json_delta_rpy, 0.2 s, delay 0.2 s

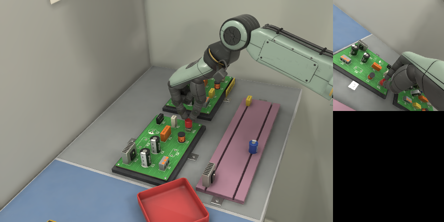R 571 -43 71, 0 0 -100, 100 5 0, 0, tips 20 43 148, 22 65 151, 8 52 89, -14 48 79. Base. Camera 217 639 603, 43 -71 -56, -87 -48 -7

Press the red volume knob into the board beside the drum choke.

{"arm": {"position": {"x": 0.0, "y": 0.6, "z": -2.3}, "thumb": {"thumb_x": 0.1, "thumb_y": 2.5, "thumb_z": 0.1}, "index": {"index_x": -0.5, "index_y": 0.5, "index_z": 0.9}}}
